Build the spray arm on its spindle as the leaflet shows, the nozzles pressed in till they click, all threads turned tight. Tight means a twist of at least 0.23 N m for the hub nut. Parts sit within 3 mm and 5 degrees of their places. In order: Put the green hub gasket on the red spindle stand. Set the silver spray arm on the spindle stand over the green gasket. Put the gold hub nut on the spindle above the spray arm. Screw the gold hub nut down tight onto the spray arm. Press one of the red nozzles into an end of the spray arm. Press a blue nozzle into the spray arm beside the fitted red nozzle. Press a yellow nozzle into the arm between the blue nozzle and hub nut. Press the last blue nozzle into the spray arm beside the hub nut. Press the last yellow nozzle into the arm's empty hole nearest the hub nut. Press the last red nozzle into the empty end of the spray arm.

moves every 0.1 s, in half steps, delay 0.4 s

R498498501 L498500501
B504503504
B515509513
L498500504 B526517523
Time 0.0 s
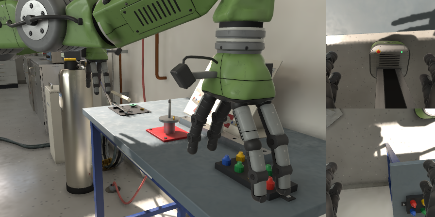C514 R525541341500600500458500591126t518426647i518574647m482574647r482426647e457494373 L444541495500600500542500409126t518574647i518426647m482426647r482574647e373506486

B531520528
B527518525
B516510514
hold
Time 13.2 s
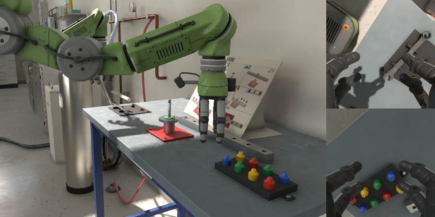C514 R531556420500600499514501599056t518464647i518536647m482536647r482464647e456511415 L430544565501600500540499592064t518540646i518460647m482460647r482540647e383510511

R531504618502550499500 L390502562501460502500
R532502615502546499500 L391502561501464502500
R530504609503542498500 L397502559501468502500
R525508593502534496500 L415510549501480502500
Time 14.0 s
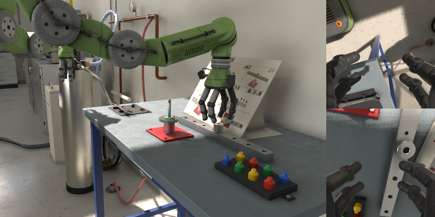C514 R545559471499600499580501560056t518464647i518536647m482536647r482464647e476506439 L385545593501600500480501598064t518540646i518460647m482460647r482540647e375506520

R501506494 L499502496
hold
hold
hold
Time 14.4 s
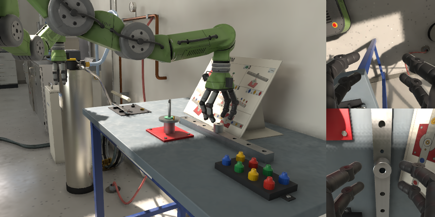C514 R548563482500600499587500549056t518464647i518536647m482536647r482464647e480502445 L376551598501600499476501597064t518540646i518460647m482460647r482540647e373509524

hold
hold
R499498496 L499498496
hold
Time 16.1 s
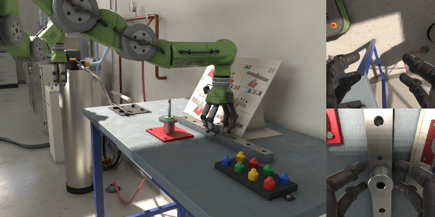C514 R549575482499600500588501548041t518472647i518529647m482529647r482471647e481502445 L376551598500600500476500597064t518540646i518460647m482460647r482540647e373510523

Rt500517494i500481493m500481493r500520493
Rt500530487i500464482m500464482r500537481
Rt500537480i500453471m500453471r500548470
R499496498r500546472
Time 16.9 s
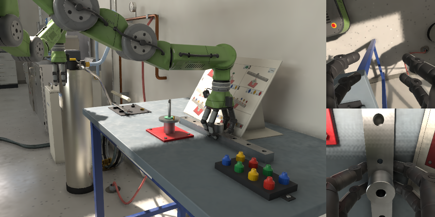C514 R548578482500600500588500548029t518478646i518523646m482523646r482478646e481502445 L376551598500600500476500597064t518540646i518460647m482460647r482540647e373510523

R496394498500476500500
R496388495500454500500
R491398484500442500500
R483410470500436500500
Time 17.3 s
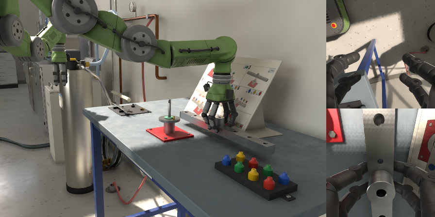C514 R549570482500600500587500548029t518478646i518523646m482523646r482478646e481503445 L376551598500600500476500597064t518540646i518460647m482460647r482540647e373510523

R474434454498434501500
R468454442498434501500
R463476435498434501500
R464486433498434501500
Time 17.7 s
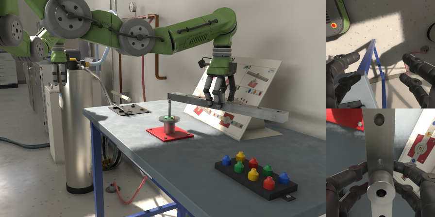C514 R547549480500600501566499575029t518478646i518523646m482523646r482478646e480499444 L376551598500600500476500597064t518540646i518460647m482460647r482540647e373510523

R463492435498434501500
R466494439498434501500
R466496439498434501500
R466496439498434501500
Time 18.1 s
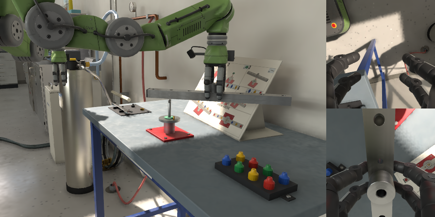C514 R540541468501600500522499597029t518478646i518523646m482523646r482478646e473499437 L376551598500600500476500597064t518540646i518460647m482460647r482540647e373510523

R467496440498434501500
R465494441498434501500
R458494449498434501500
R453494465498434501500
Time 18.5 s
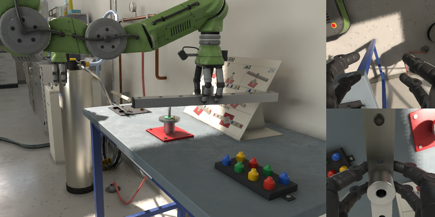C514 R533541454501600500474500596029t518478646i518523646m482523646r482478646e464500429 L376551598500600500476500597064t518540646i518460647m482460647r482540647e373510523

R454494501500434500500
R461494538500434500500e479508508 Le501498502
R470496561498434501500e494506519
R476496569498434501500e500496524
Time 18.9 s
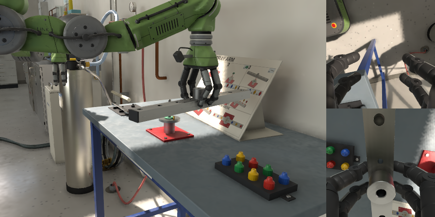C514 R525541443500600500431500573029t518478646i518523646m482523646r482478646e455499422 L376551598500600500476500597064t518540646i518460647m482460647r482540647e373510523

R480492571500434500500e500488524
R478494572500434500500e502490526
R476494576500436500500e504488529
R474494583503436500500e506488533
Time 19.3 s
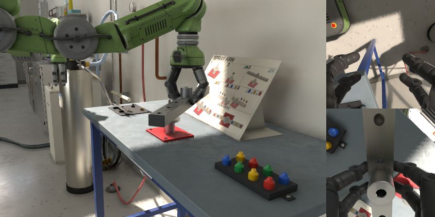C514 R517541452500600500405500531029t518478646i518523646m482523646r482478646e449500423 L376551598500600500476500597064t518540646i518460647m482460647r482540647e373510523

R474494590503438500500e509488540
R474494593502446499500e510488545
R475494585502468499500e509486543
R479494567e509488536
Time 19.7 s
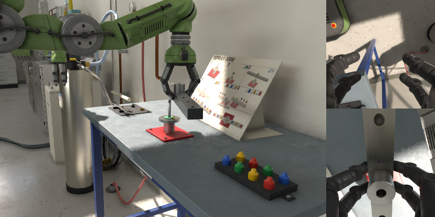C514 R513541469500600499402500482029t518478646i518523646m482523646r482478646e449498429 L376551598500600500476500597064t518540646i518460647m482460647r482540647e373509523

R486496542e506496525
R491500521502500499500e502500513
R495498506e503500508
Re502498503
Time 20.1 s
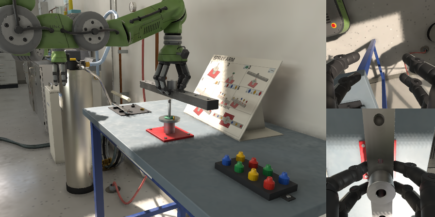C514 R508542488500600499413500451029t518478646i518523646m482523646r482478646e451496438 L376551598500600500476500597064t518540646i518460647m482460647r482540647e373509523

R500494497503502500500
R500494497
hold
R499494498t500531485i500456475m500456475r500542476
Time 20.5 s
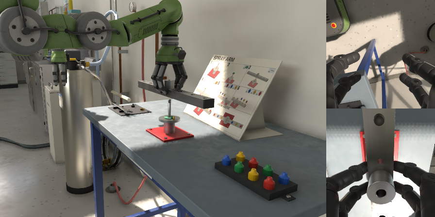C514 R507542493500600499413500451029t518478646i518523646m482523646r482478646e451496441 L376551598500600500476500597064t518540646i518460647m482460647r482540647e373509523

R499500498500500500500t500526488i500463481m500463481r500536482
R500508500498500501500t500523491i500467485m500467485r500531486
R502512499t500520493i500471488m500471488r500528489
R500512497t500518493i500473489m500473489r500525490
R499510498t500517494i500475490m500475490r500524491
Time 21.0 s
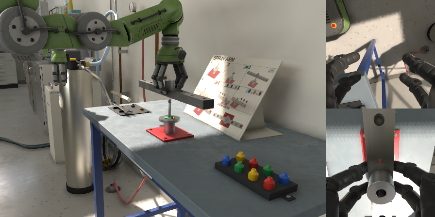C514 R507542493500600500412500452029t518478646i518523646m482523646r482478646e451496441 L376551598500600500476500597064t518540646i518460647m482460647r482540647e373509523

R498512497t500517494i500477491m500477491r500523491
R498518497t500516495i500478492m500478492r500522492
R498526497i500479492m500479492r500521492
R499538498t500515495
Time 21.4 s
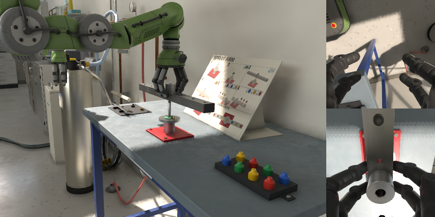C514 R507546494499600499412499452030t518477646i518523646m482523646r482477646e452497442 L376551598500600500476500597064t518540646i518460647m482460647r482540647e373509523

R499542498i500480493m500480493r500520493
R499536496
R500524497
R499518498r500519493
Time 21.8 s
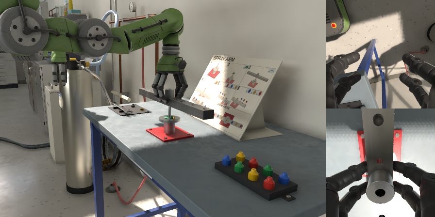C514 R507551494499600499412499452030t518477647i518523646m482523646r482477646e452500442 L376551598500600500476500597064t518540646i518460647m482460647r482540647e373509523

R499512498t500514495
R498506497
hold
hold
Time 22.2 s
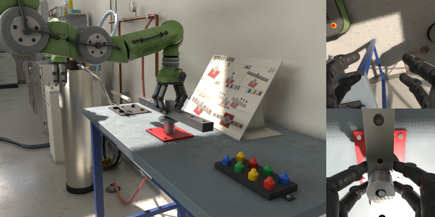C514 R507560494499600499412499452030t518477647i518523646m482524646r482477646e451504441 L376551598500600500476500597064t518540646i518460647m482460647r482540647e373509523

R499502496500498500500
hold
hold
R498502494500498500500
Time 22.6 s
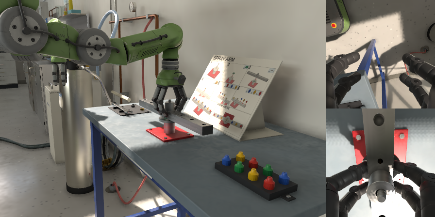C514 R507562494500600500412500452030t518477646i518524646m482524646r482477646e451506441 L375551598500600500476500597064t518540646i518460647m482460647r482540647e373509523

hold
hold
hold
Lt500502501i500498500m500498500r500502500
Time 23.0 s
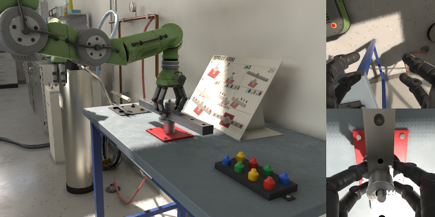C514 R507562494500600500413500451030t518477646i518524646m482524646r482477646e451506441 L376551598500600500476500597064t518540646i518460647m482460647r482540647e373509523

Lt500510503i500490502m500490502r500510502
Lt500519503i500478502m500478502r500522502
Lt500529500i500471500m500471500r500529500
Lt500521499i500476498m500476498r500524498
Lt500516496r500514497
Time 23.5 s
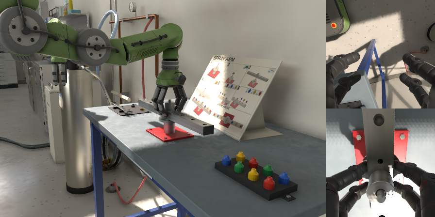C514 R507562494500600500413500450030t518477646i518523646m482524646r482477646e451506441 L376551598500600500476500597066t518541647i518459647m482459647r482541647e373509523

hold
Lt500503498i500498499
Lt500499500
R498504497498500501500t500507498i500490497m500490497r500510497 Lt500499501
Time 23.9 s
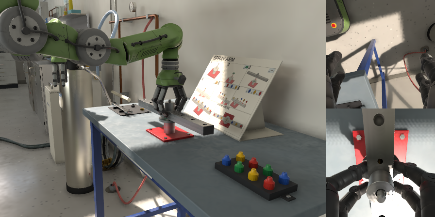C514 R507562494500600500413500450030t518477646i518523646m482524646r482477646e451506441 L376551598500600500476500597125t518570648i518429648m482429648r482571648e373509523

Rt500501500i500499500m500499500r500501500
R498502494t500499500i500501500m500501500r500499500
Rt500499500i500501500m500501500r500499500
R498500497t500498500i500502500m500502500r500499500
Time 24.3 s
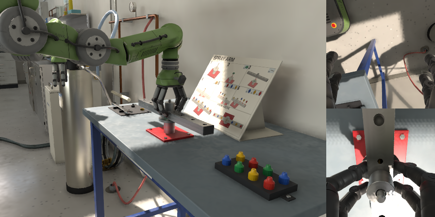C514 R507562494500600500413500450030t518477646i518523646m482524646r482477646e451506441 L376551598500600500476500597126t518574646i518426647m482427647r482574646e373509523

Rt500498500i500503500m500503500r500498500
R498482497t500495500i500505500m500504500r500495500
R498458497
R500436497t500498500i500502500r500497500
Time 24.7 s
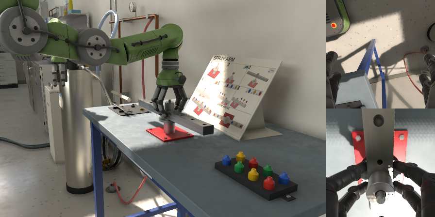C514 R507562493500600499413499450035t518475647i518525646m482525646r482475647e451505441 L376551598500600500476500597126t518574647i518426646m482427647r482574646e373509523

R500422497m500501500r500499500
R500422497
R499436498
R499458498
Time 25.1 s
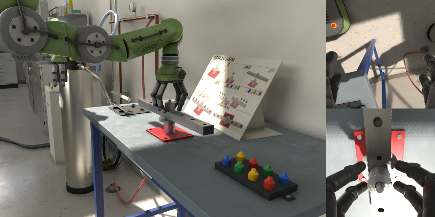C514 R507556493500600499413499450044t518470647i518530647m482529647r482470647e451504441 L376551598500600500476500597126t518574647i518426646m482427647r482574646e373509523

hold
hold
R500498497
hold
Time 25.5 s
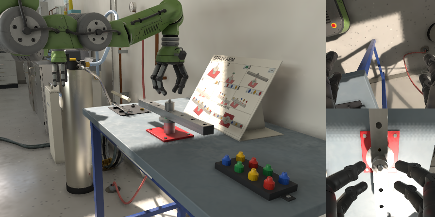C514 R507542493500600499413500450044t518470647i518530647m482529647r482470647e452496442 L376551598500600500476500597126t518574647i518426646m482427647r482574646e373509523

B496500500
B486499499
B476499498
B474499498
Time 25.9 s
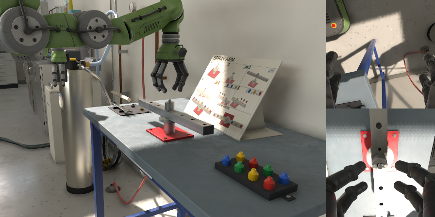C514 R507541493499600499413499450044t518470647i518530647m482529647r482470647e452495442 L376551598500600500476500597126t518574647i518426646m482427647r482574646e373509523

B483499499
hold
hold
hold
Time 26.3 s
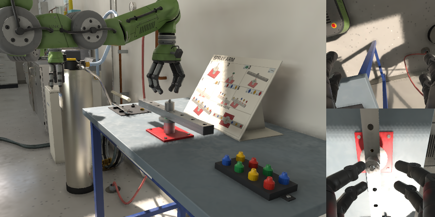C514 R502541490499600499413499451044t518470647i518530647m482529647r482470647e447495439 L371552595500600500476500597126t518574647i518426646m482427647r482574646e368509520

hold
hold
hold
hold
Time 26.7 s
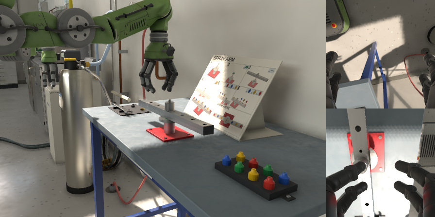C514 R498540487500600499413499451044t518470647i518530647m482529647r482470647e444495437 L368551592501600500476500597126t518574647i518426646m482426647r482574646e365509518

hold
hold
R516504481t500502500i500499500m500499500r500501500 L517474500t500499500i500501500m500501500r500498500
R527506458r500502500 L529450496t500493500i500507500m500506500r500493500
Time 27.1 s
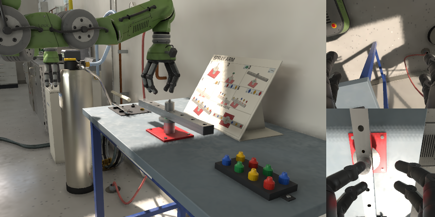C514 R499540487500600499413499451044t518470647i518530647m482529647r482470647e444495436 L368551592501600500476500597126t518574647i518426646m482426647r482574646e365509518

R539506435t500511497i500486496m500486496r500515496 L550458491t500488500i500512500m500511500r500488500
R550508415t500503500i500498500m500498500r500502500 L572482487500498500500i500512500m500511500r500488500
R560512402t500506499i500493499m500493499r500508499 L583494489500488500500t500492499i500511500m500510499r500489500
R568512396500504500500t500497501i500503502m500504502r500496502 L586500492500478500500t500494500i500511500m500510500r500489500e526498508
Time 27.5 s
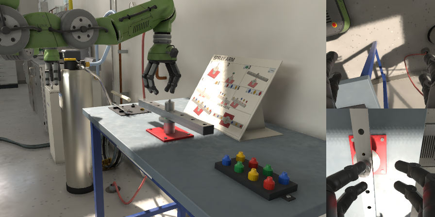C514 R501541485499600499413499451042t518471647i518529647m482529647r482470647e444495436 L370548593500600500476500597126t518573647i518427647m482427647r482572647e365508518

R570514395507530503500i500502501 L586502492499470498500t500495500i500511500m500510500r500488500e525492507
R568512396515556504500 L586500492502464499500t500494500i500511500m500511500r500488500e525490504
R560512402521572505500e520512473 L586500490502458499500t500493499i500512496m500511499r500488495e529496509
R555508409523580501500e513498473 L585498488500454497500t500492500i500512492m500511495r500488491e532500514
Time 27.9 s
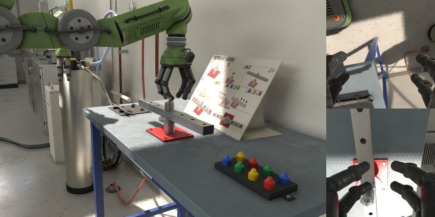C514 R512543467499600500413499451029t518478646i518523646m482523645r482478646e447496429 L386544591500600500470500596102t518560647i518442647m482441647r482558647e369506519

R550508415523582498500e505494472 L582502490500452497500t500492500i500512487m500512489r500487485e534502517
R544510421524580495500 L581508493502452499500t500491497i500512487m500513485r500489488
R541510426523580491500 L581514493500450500500t500491494i500511492m500511489r500490493
R540510429521582488500 L581520493499448498500t500491490i500509496m500510494r500495498
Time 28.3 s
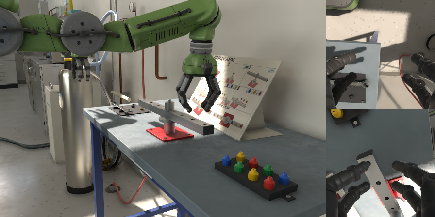C514 R527546446498599512400499492034t518475646i518525646m482525647r482475647e454498420 L405545589499600500445499583079t518552647i518457645m482454646r482542644e375504521

R541508431518582484500 L579528493500448497500t500489487i500502499m500502498r500496499
R541508431516582481500 L577534494502448499500t500489490i500503499m500504499r500496499
R541510431514582478500 L574536493502448499500t500491494i500502500m500503500
R543510430510582476500 L574538493500448497500t500493498r500498500
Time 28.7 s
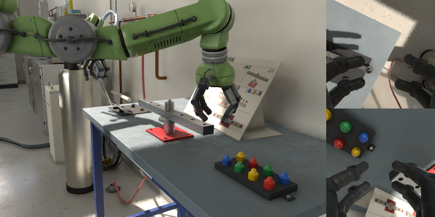C514 R537548429514595526414499551035t518475646i518525646m482526647r482475647e453501410 L423547588499600500418499557053t518541642i518471631m482470632r482528631e383506525

R546510427507582475500 L573538492500450497500t500503503i500503499m500503499r500497499
R548514423504580475500 L574538493503454498500t500496500i500514494m500515494r500486495
R551530421500576476500 L574540493503456498500t500497499i500501500m500501500r500500501
R551546427496566478500 L574538493500460497500i500497501m500497501
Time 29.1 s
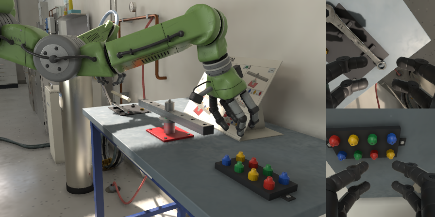C514 R548550414542589519459500591035t518475646i518525646m482526647r482474647e447510405 L441555586499600499402499522036t518528631i518475631m482475631r482524630e392510529

R535558450495540486500 L574538493500464497500i500493503r500507503
R516564474 L573540495500470497500
R502554489 L563544494502482496500
R496538498499500498500 L549546496
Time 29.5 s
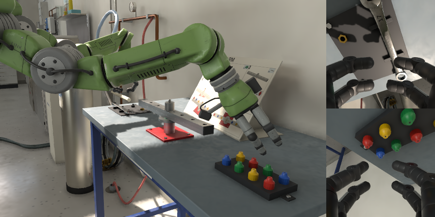C514 R559555396560580491516499599035t518475646i518525646m482526647r482474647e445516405 L458563585499600499401499487026t518524631i518482629m482482629r482518629e402512531

R496518501 L528542497
L510534500
R498498501 L500520500502500499500
Re506524501 L497506500e503496500
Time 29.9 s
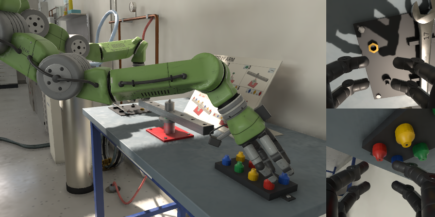C514 R563568391561577483527500596035t518475646i518525646m482526647r482474647e447520405 L473573583499600499405499470031t518524630i518476630m482476630r482523631e413508534

hold
hold
hold
R497498500
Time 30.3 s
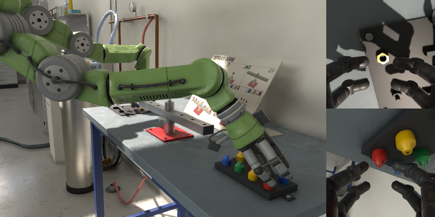C514 R563569391562577483527500596035t518475646i518525646m482526647r482474647e447521405 L476579583499600500405499470031t518524630i518476631m482476630r482523631e416505535

hold
L496498501
R496498501 L494498499
hold
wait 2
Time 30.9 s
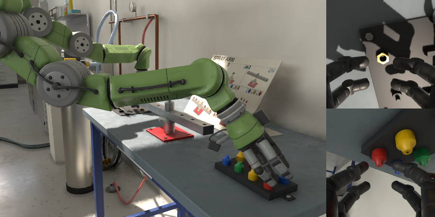C514 R563569391562577483527500596035t518475646i518525646m482526647r482474647e447524405 L476579583499600500405500470031t518524630i518476631m482476630r482523631e416505535

L493500497500488500500t500493500i500505500m500505500r500495500
L490504497500480500500
L492510496499486498500i500505500r500495500
L496512498i500505500m500505500r500495500
